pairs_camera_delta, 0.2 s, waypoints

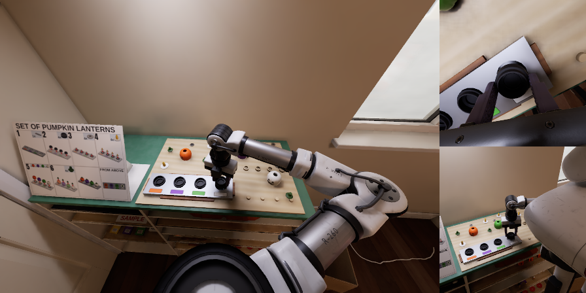R 5 136 597, 1 73 68, 91 27 -31, 48. Base. Camera 1449, 0 -73 -68

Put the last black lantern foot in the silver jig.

position x=+0 y=+6 z=+7 rotation rx=+0.1 ry=+0.0 rz=+0.0 grip=-10 | base forward=+0 left=+0 turn_left=+0.0
